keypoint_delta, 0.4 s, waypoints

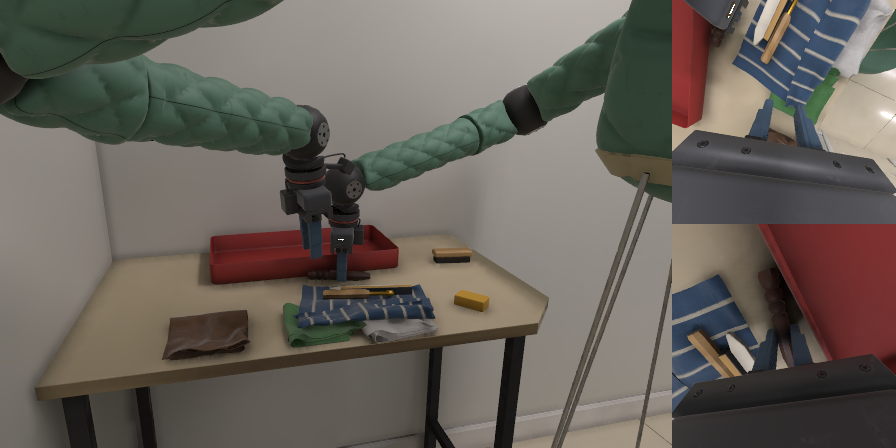R 12 399 985, -2 99 10, 7 -10 99, 19. L -44 274 802, 5 99 15, 39 12 -91, 30. Base. Camera 417, 0 28 96, 100 0 0

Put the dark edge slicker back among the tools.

R501492497502498519499502481 L496504508496500503503502493 B500500500
